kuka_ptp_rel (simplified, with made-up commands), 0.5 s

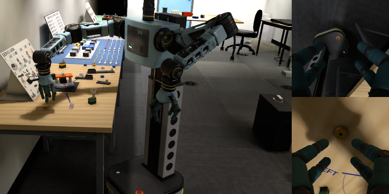R joints 83 26 -99 65 -88 80 -51, 555 -169 57, -8 -1 -100, 0 -100 1, 36, tips 19 -27 131, 19 26 131, -19 26 131, -19 -26 131. L joints 30 121 -54 123 115 -62 162, 280 438 136, -6 -17 -98, 94 -34 0, 54, tips 19 35 131, 19 -35 131, -19 -35 131, -19 35 131. Torso joints 701. Base. Camera 1052 1287 674, -58 -73 -37, -80 60 6

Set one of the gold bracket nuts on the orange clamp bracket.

R: PTP_REL {A1 -2.02, A2 -0.98, A3 -0.51, A4 -2.19, A5 -0.64, A6 -1.93, A7 -1.00}
L: GRIP(54.3)
